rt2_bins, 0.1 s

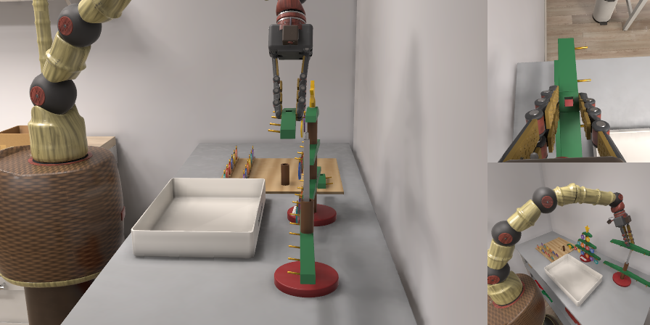R 640 -505 1220, -10 -48 -87, -98 18 1, 27. Base. Camera 472 -1615 1410, 6 96 -26, 100 -7 -3

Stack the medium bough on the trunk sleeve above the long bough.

0 127 124 127 128 128 128 219 128 128 128
